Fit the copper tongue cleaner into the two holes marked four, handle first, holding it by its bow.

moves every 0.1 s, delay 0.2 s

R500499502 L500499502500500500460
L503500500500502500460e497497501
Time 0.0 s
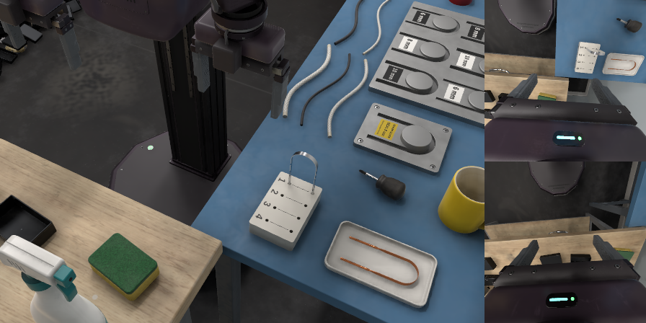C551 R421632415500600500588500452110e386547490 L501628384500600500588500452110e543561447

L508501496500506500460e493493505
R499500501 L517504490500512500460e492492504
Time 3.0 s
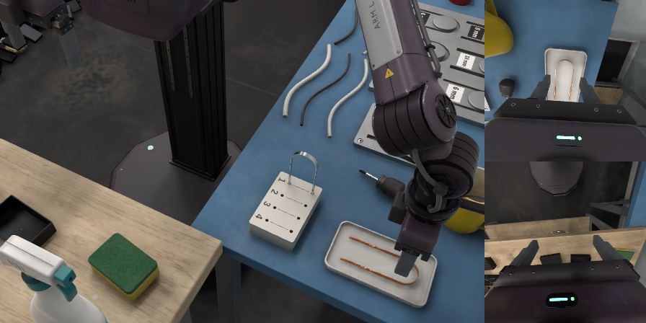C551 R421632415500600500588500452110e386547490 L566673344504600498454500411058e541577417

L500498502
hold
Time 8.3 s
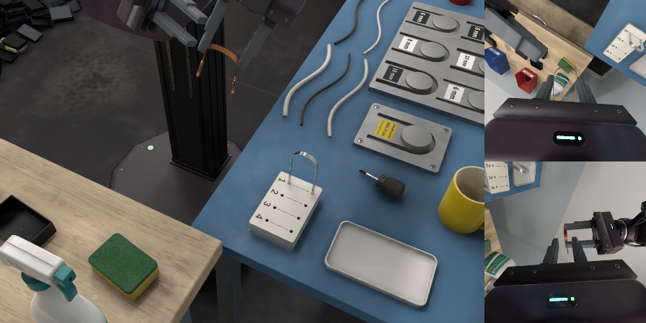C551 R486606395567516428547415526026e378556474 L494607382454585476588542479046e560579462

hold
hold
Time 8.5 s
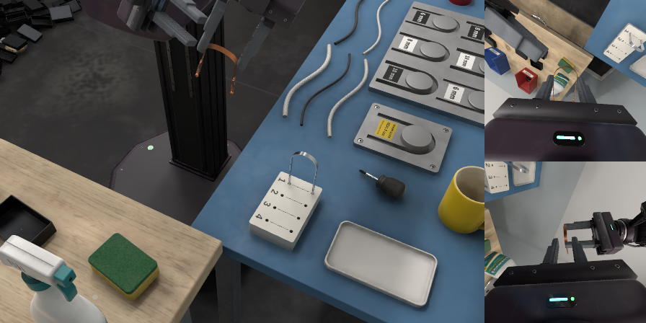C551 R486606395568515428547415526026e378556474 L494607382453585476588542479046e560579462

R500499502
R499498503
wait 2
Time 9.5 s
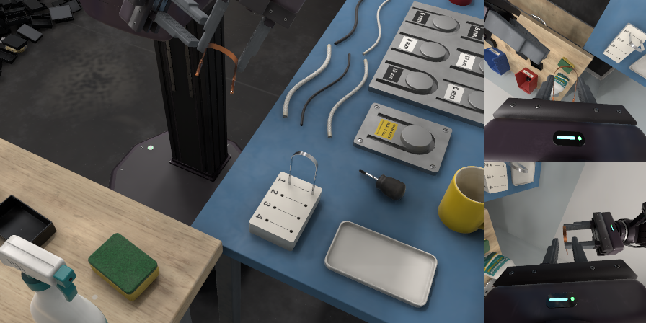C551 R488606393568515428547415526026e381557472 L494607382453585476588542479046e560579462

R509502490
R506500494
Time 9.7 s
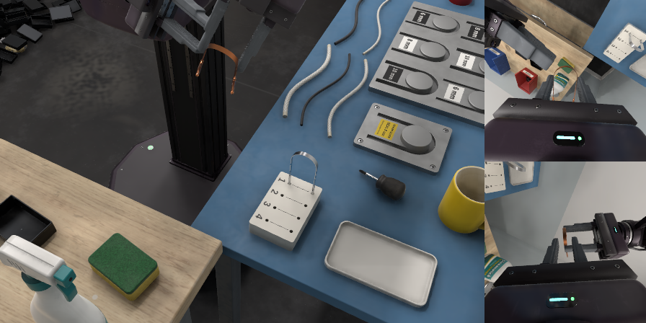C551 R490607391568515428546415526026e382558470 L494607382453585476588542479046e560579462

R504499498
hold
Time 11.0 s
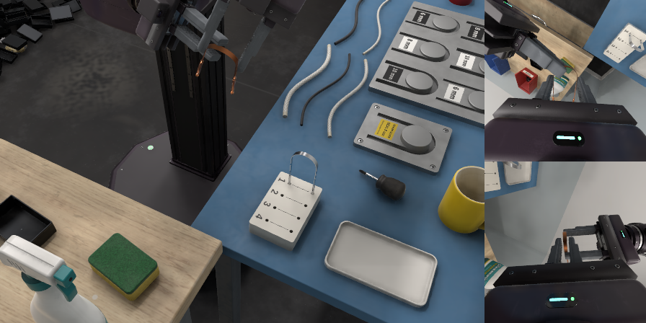C551 R494608387568514428546415527014e385560467 L494607382453585476588542479046e560579462

R500499501
hold
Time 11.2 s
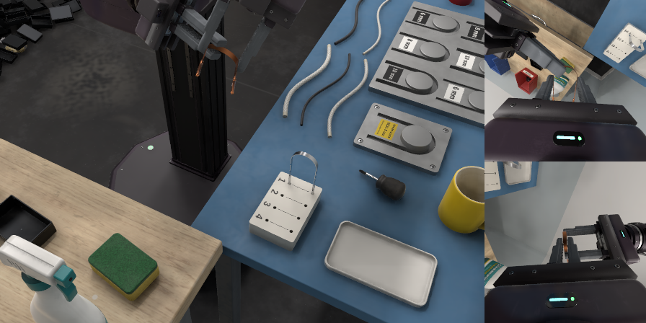C551 R494608387568515428546415526009e385560467 L494607382453585476588542479046e560579462

hold
R500499502500500500497
hold
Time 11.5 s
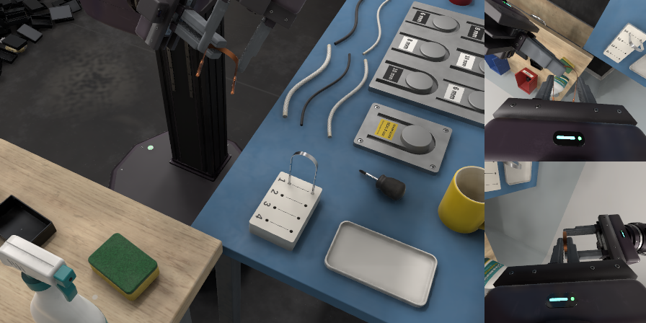C551 R494608387568515428546415526007e385560467 L494607382453585476588542479046e560579462

hold
L499499502499500500520
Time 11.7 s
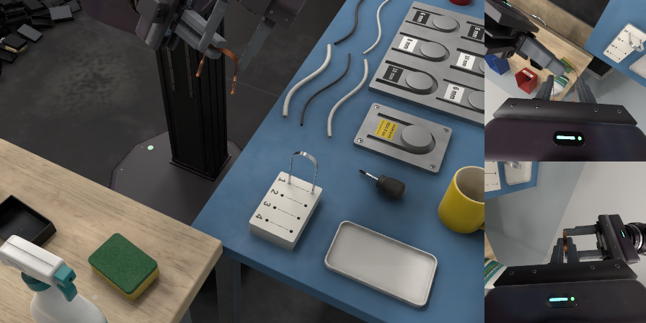C551 R494608387568515428546415526006e385560467 L494607382453585476588542479046e560579462

hold
hold
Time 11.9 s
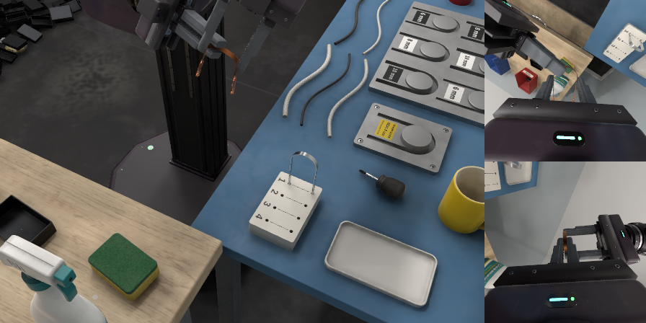C551 R494608387568515428546415526006e385560467 L494607382453585476588542479046e560579462

hold
hold
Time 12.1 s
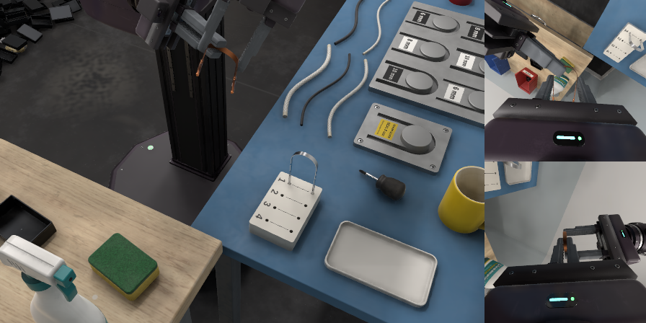C551 R494608387568515428546415526006e385560467 L494607382453585476588542479046e560579462

hold
hold
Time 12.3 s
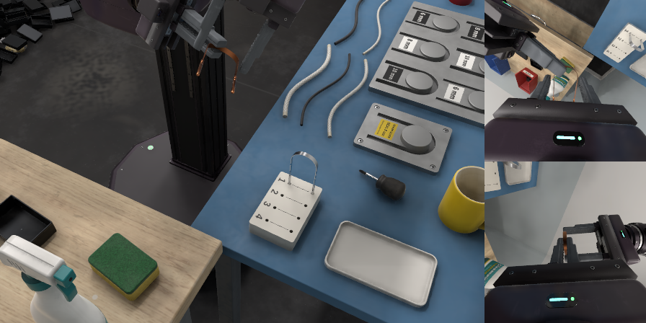C551 R494608387568515428546415526006e385560467 L494607382453585476588542479064e560579462

hold
R499499501 L501497502
R499500501500500499500 L504492503500501500500
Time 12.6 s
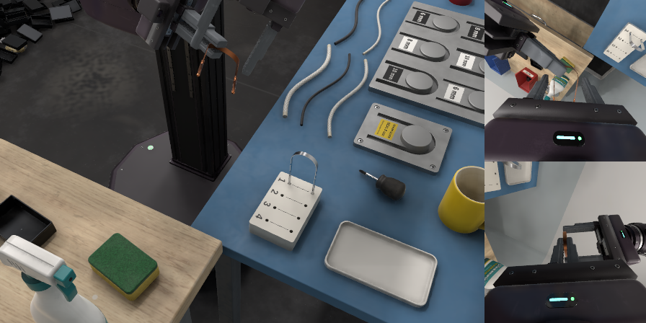C551 R494608387568515428546415526006e385560467 L494607382453585476588542479066e560579462

R499502500504501497500 L506489504498504499500
R498506498510502495500 L506489505496510496500
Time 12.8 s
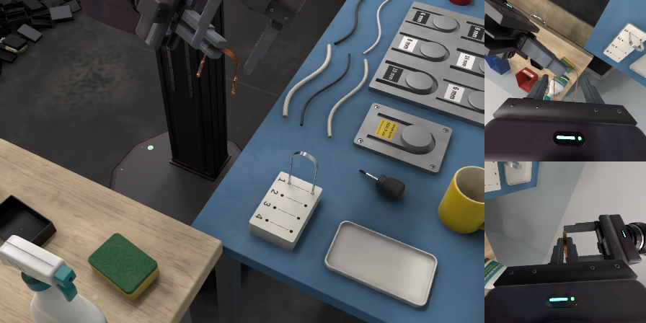C551 R494608387568515428546415526006e385560467 L495607382453585476588542479066e560579462

R498509496516502492500 L505495503493516494494
R497512495521503489500 L501504500491521493500
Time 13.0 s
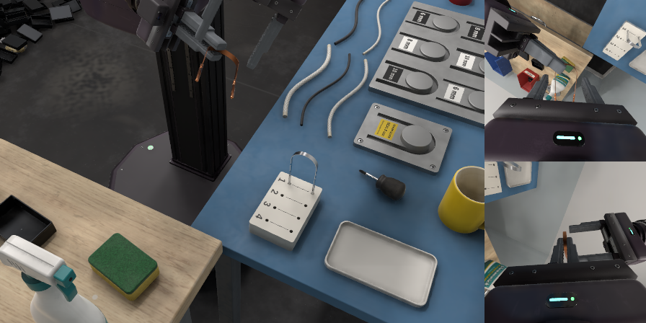C551 R494609387568516429544413522006e385560466 L496604383453585476588541474066e559577463

R497515493524504488500 L499510499490524492500
R498516493525503488500 L500512499490524491500
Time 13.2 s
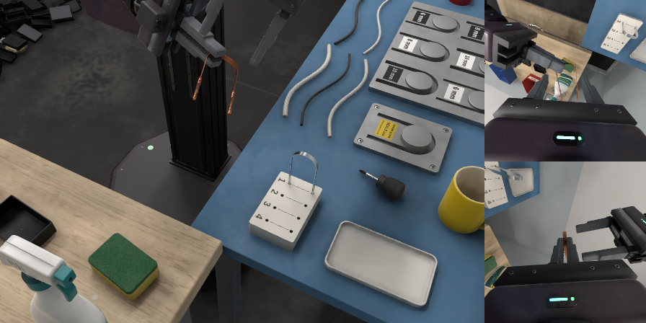C551 R493611385568521430538408508006e383563464 L497604383454586478585534460066e557575465

R498515494525503488500 L500513499490524491494e498497494
R498515495525503487500 L500513499489525491500e500499493
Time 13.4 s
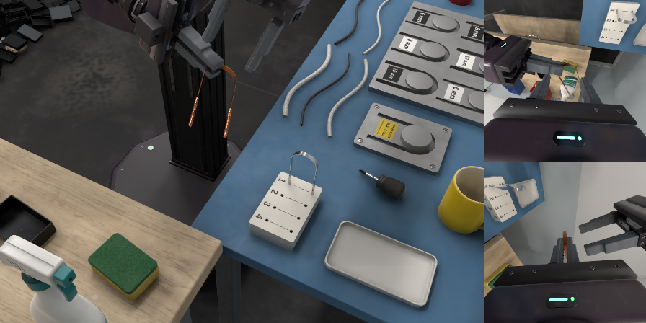C551 R493615383568528433529405489006e381566461 L497607382456587480577525442060e556573465

R499515495524504487500 L501513498489525492494e499498495
R499515495524504488500 L502514498490524492500e501501492
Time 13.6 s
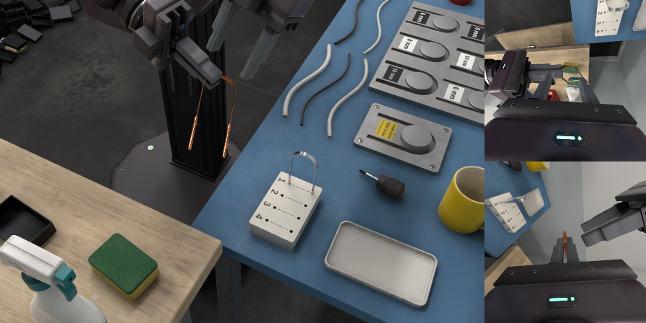C551 R493618382570534437519406470006e379570458 L497610382458589481566515427054e556572464

R499515495525503488500 L502515498490524491494e500501491
R498515495525503487500 L502515497490525491500
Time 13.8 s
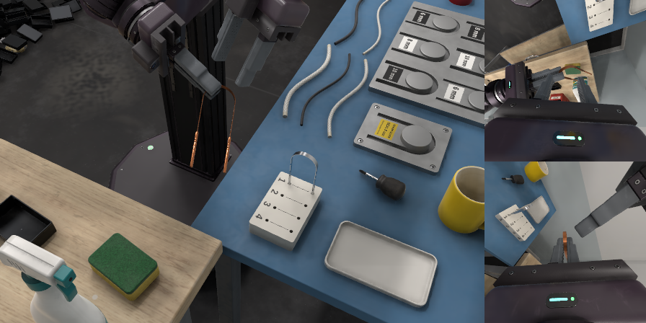C551 R492622380571539442509412453006e377575455 L497613381460590481552505415048e556572464

R498515495525503487500 L502514496489525491494e500500494
R498514495525504487500 L501514496489525491500e503504491
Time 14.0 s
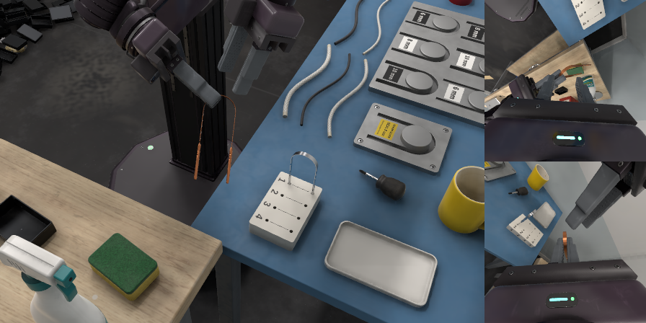C551 R492626379574543448500423436006e376580452 L498616380463591482535496406042e556573462

R499514496524504488500 L502514496490524492494
R500514496523503489500 L502514495490523492500
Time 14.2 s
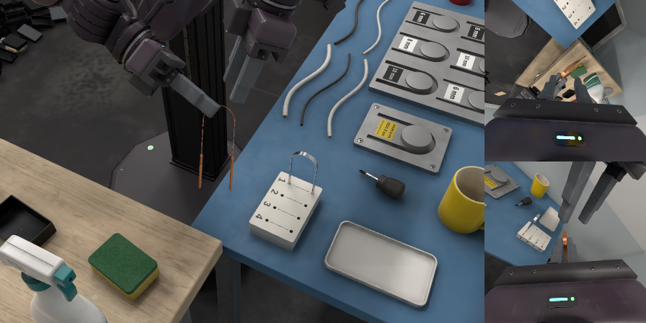C551 R492629377577545455491437423006e375586450 L498620379466592481516486402036e556572461

R500511497519502490500 L501512496491519493496
R499507499513502493500 L500508498494513495500
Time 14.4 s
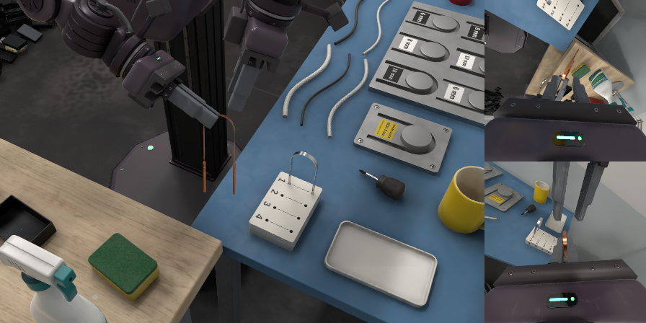C551 R492632376580546461484454413006e374591448 L499623377468593481497478402030e556573459

R498503500507501496500 L500503499497507497500e502502493
L500501501499503499500
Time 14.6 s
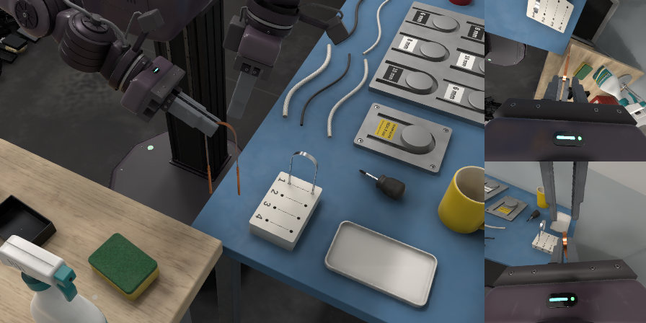C551 R492635375582545466480467408006e374597446 L499626376470593479483473405026e556573459

hold
L500499502
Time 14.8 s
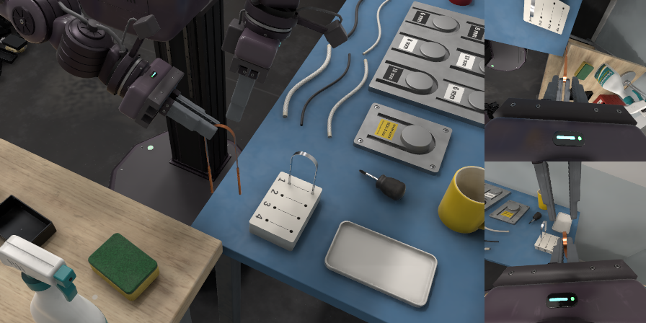C551 R492635375583544467478472407006e374599445 L499626376470593479478472407026e556573458

hold
hold
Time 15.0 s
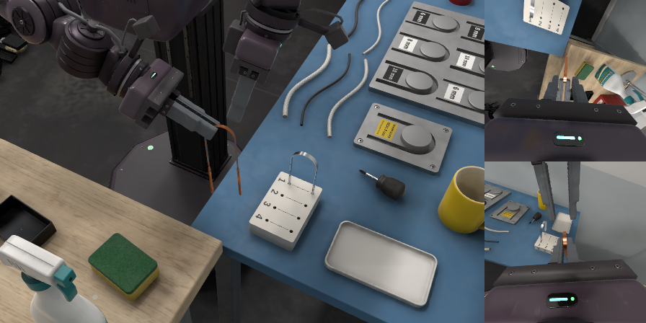C551 R492635375583545467479471407006e374599445 L499627376470593479478472407026e556573458

hold
L498505500
L496511498
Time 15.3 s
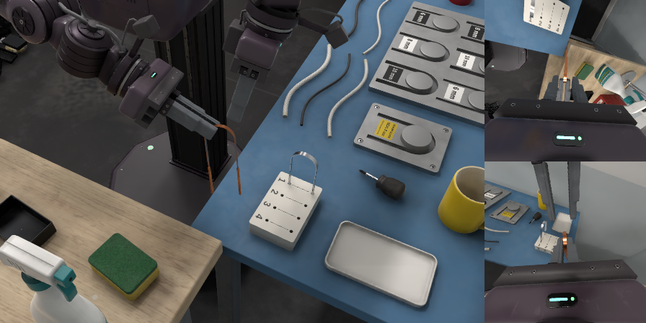C551 R492635375583544467479471407006e374599445 L499627376470593479478472407026e556573458

L494517497499499501500
L493520497
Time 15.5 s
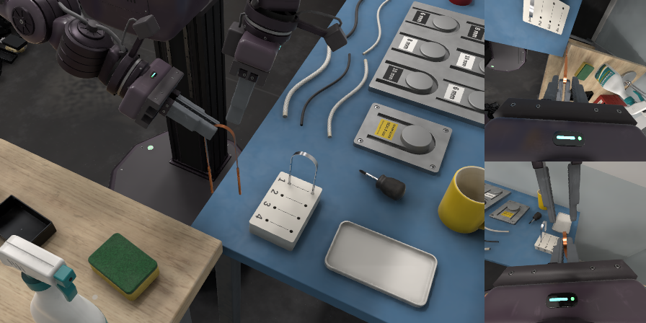C551 R492635375583544467479471407006e374599445 L499628375470593479478472407026e557574458

L494515498
L496509499
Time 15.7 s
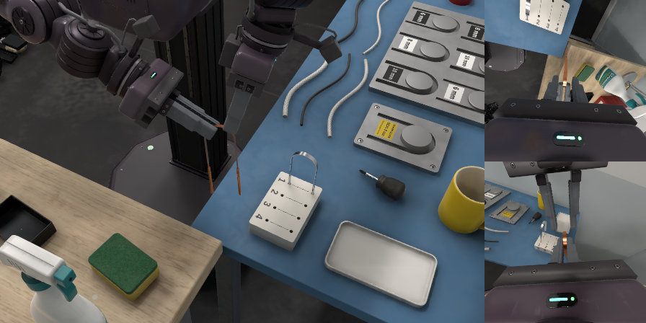C551 R492635375583545467479471407006e374599445 L497634374469593478479471407026e558577455

hold
hold
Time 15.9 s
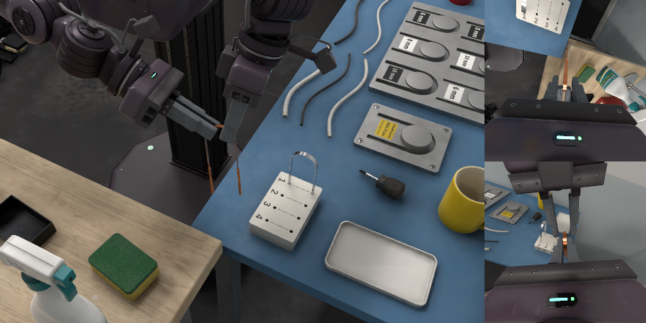C551 R492635375583545467479471407006e374599445 L496636373469593478479471407026e559577454

L500499502500500500494
hold
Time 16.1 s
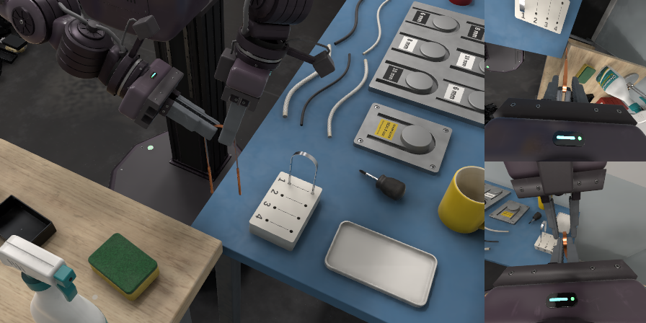C551 R492635375583544467479471407006e373599445 L496636373469593478479471407026e559577453

hold
L499499502500500500494
hold
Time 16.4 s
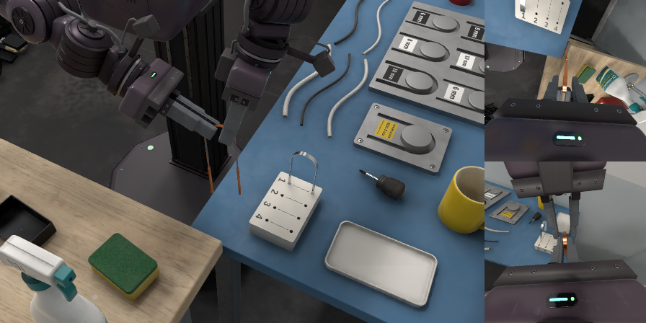C551 R492635375583544467479471407006e373599445 L496636373469593478479471407022e559577454

L500499502500500500494
hold
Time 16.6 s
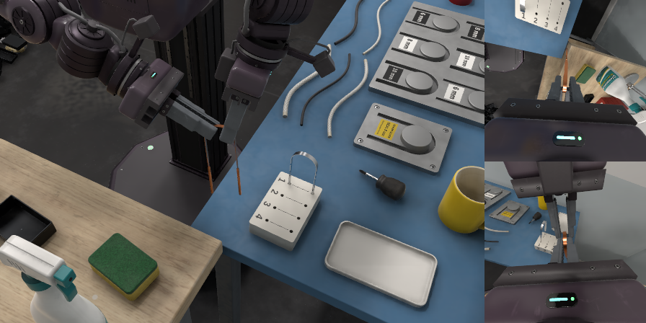C551 R492635375583545467479471407006e374599445 L496636373469593478479471406016e559577453

L500499501499500500497
hold
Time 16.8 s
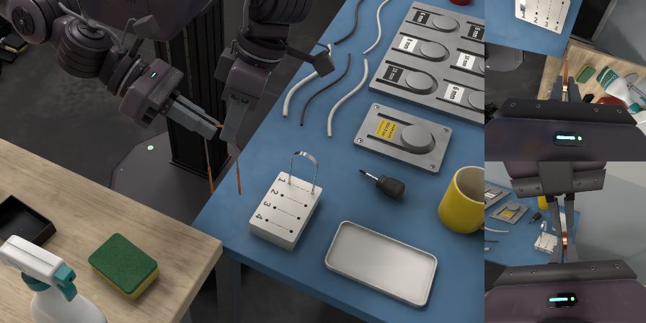C551 R492635375583544467479471407006e374599445 L496636374469593478479471406010e559577453

L499499502500500500497
hold
